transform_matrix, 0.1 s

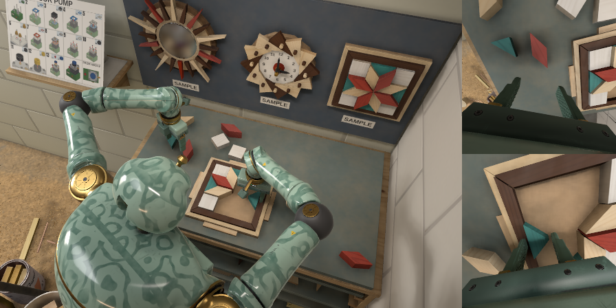R 486 14 62, 0 0 -100, -43 90 0, 47. L 414 334 155, 0 0 -100, -2 -100 0, 70. Base. Camera -41 -374 1136, 45 42 -79, 70 -72 1
right matrix: -0.901 -0.435 -0.002 0.486 -0.435 0.901 -0.001 0.014 0.002 0.000 -1.000 0.062; gripper: 0.047
left matrix: 1.000 -0.018 0.004 0.414 -0.018 -1.000 -0.002 0.334 0.004 0.002 -1.000 0.155; gripper: 0.070
base: 0.000 0.000 0.000

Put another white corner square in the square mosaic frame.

right matrix: -0.904 -0.427 -0.001 0.489 -0.427 0.904 0.000 0.010 0.001 0.001 -1.000 0.078; gripper: 0.052
left matrix: 0.997 -0.071 0.004 0.449 -0.071 -0.997 -0.002 0.325 0.004 0.002 -1.000 0.155; gripper: 0.067
